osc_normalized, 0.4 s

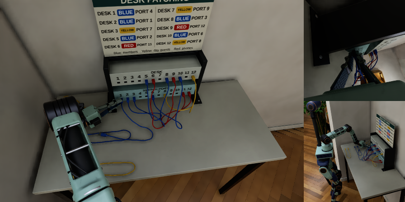R 627 97 80, 62 -79 1, 0 0 100, 11. Base. Camera 23 -75 820, 64 -1 -77, 1 -100 2

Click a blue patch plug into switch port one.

[-0.056, -0.008, 0.000, -0.005, 0.000, -0.007, 0.65, 0.003, 0.000, 0.000]
